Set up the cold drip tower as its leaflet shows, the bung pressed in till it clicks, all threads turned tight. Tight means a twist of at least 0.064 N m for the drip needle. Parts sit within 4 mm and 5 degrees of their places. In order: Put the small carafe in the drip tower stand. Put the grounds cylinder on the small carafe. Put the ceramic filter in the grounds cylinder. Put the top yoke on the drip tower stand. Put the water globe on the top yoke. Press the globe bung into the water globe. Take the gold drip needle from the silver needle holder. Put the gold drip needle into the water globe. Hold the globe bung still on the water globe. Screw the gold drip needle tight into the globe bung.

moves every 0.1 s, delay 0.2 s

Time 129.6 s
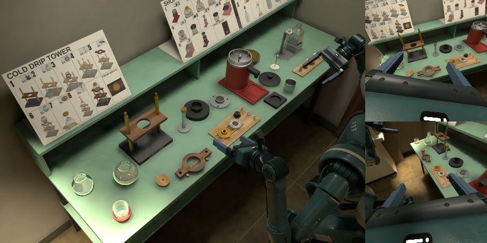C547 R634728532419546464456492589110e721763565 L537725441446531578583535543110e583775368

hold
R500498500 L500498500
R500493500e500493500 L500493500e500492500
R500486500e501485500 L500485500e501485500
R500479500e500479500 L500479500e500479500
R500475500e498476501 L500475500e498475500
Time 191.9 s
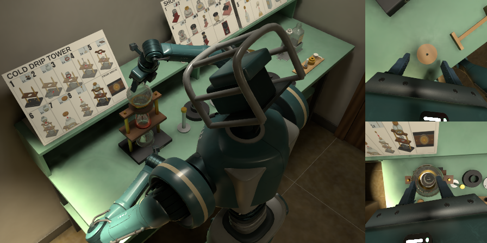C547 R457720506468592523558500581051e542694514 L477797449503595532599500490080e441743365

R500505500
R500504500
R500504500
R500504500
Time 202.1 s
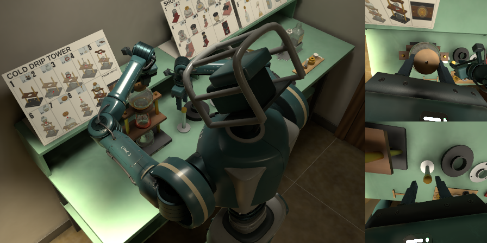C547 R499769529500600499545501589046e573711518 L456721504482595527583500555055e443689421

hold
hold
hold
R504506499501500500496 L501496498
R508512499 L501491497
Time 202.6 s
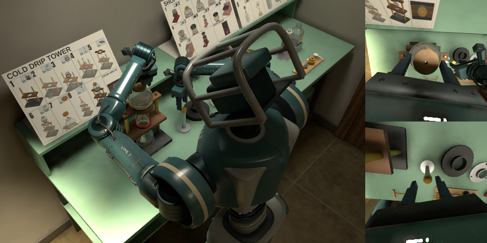C547 R499769529500600499545501589046e573711518 L456721504482595527583500555072e443689421

R507516499 L502488497
R502516500 L502488497
R500513500 L502491497
R500508500 L501494498
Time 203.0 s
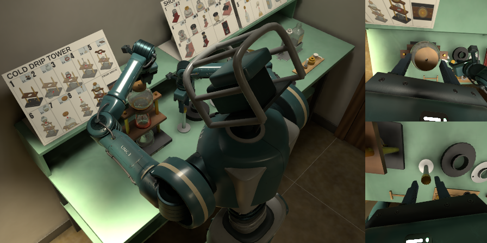C547 R502774528500600500545500589042e575712518 L457717503482595527583500555072e442688421

R500504500
hold
hold
R500500500500499500479
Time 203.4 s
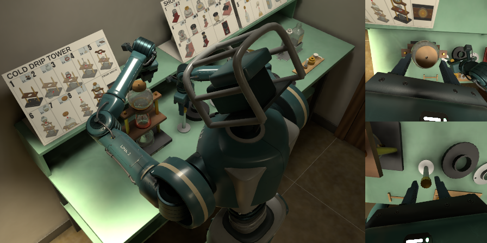C547 R501777528500600500545500589042e575714517 L457715503482595527583500555072e442686421

hold
hold
hold
hold
hold
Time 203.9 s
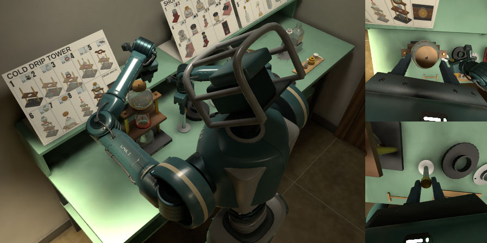C547 R501777528500600500544500590026e575714517 L457715503482595527583500555072e442686421

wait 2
R500491500 L500498499502502500510
R500481500 L499497498505504500500
R500469500 L497497496509507501500
R500461500 L496496494512509501500
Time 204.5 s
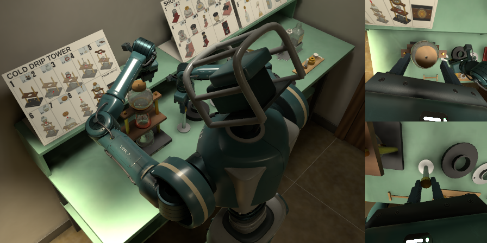C547 R501774528500600500544500590025e575713517 L457715502483594529585499553081e442686420

R499457500 L496496493513510500500
R499456500 L495496493514511500500
R499456500500497500500 L495498493515512500500
R497457500500493499500 L496499492515511501500
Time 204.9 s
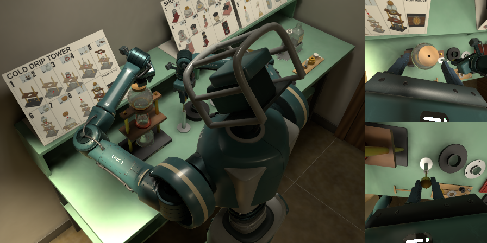C547 R501757528500600500544500590025e576707519 L456713500487587548591491540082e434690411

R492457499500488499500 L496500492515511501500
R487457498500484500500 L495500493515512500500
R482458496500482500500e480472502 L495501493514512500500
R480459495500481500500 L495501493514511501500
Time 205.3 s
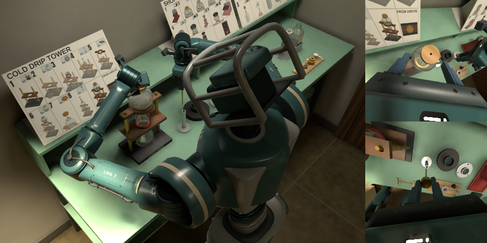C547 R499738528500600500531500595025e573700521 L454712497496573568597486521082e426698398

R480459494500481500500 L496502493515511500500
R478460492499481500500e480454495 L496503493515511500500
R477461491500481500500e480450493 L496504493515511501500
R477461491500482500500e478461489 L496504493515511500500
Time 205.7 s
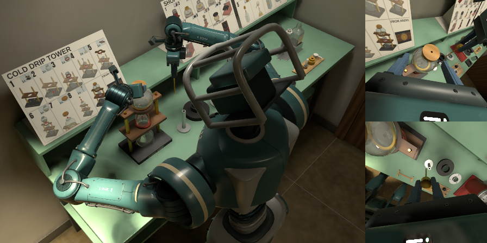C547 R490720525500600500503500600025e563689521 L451713493508556582599484501082e422707384

R476464489500482500500e475465486 L497505494515512500500
R475464488500482501500e475468484 L497506495515512500500
R474464485500481501500e473470481 L497506495515512501500
R474466484500482500500e471474478 L498507496515511501500e507519488
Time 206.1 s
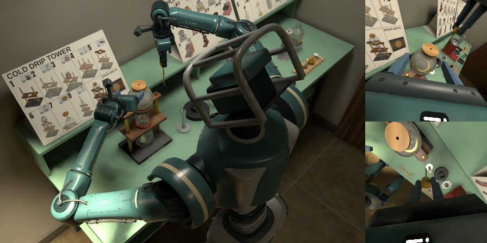C547 R480703521500600500474500597025e553670516 L450715491523536590597488480082e422714371

R473468483501482500500e468479475 L499507499514510501500
R472471482500482500500e468480471 L501506502513509501500
R473477482500483500500e470484470 L502503504510508501500
R476485483501485501500 L503501505507506501500
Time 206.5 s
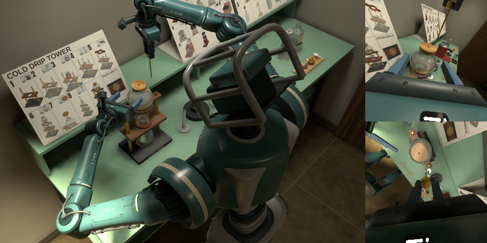C547 R468688513500600500448500585025e540658506 L449718489537517591593495463082e425721365

R483499487500489501500 L504500506504503500500
R490509493500492500500 L504500507
R496512498500496500500 L503500505
R499509499
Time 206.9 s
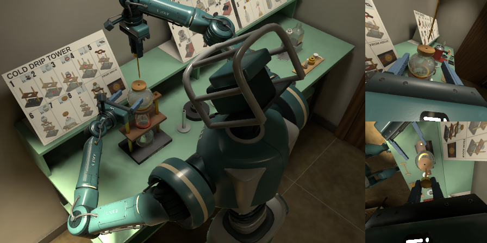C547 R459684507500600500432500573025e529654496 L450719492544509589590499456082e430730369

R501504500
hold
R500500500
hold
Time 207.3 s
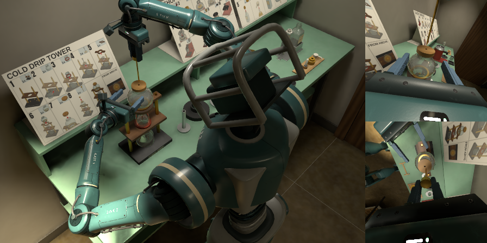C547 R458687506500600500430500572025e529656497 L451719492544509589590499456082e430730370

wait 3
R500500499
R500501497
R500502496
R499502497
R499502498
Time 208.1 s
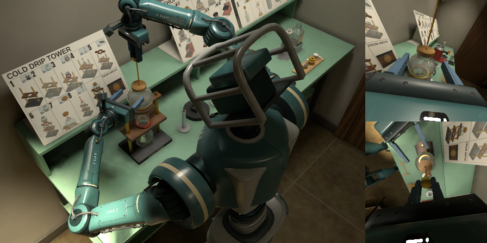C547 R458687505500600500430500572025e529656497 L451719492544509589590499456082e430730370

R500504498
R501505499
R500505501
R500505501
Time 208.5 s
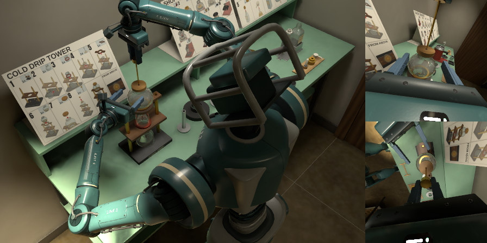C547 R458689504500600500430500572025e529656497 L451719492544509589590499456082e430730370

R500505500
R500504500
hold
hold
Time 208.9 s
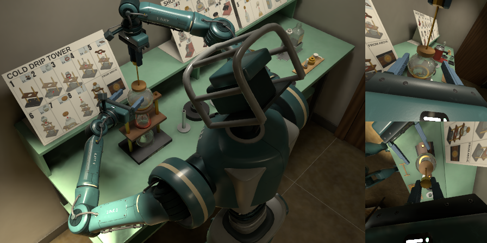C547 R458691505500600500430500572025e530657498 L451719492544509589590499456082e430730370

hold
R500507499 L502500505501500500492
R500516499 L504501511
R500522500 L506501515
R500523501499500500500 L507501516500499501500
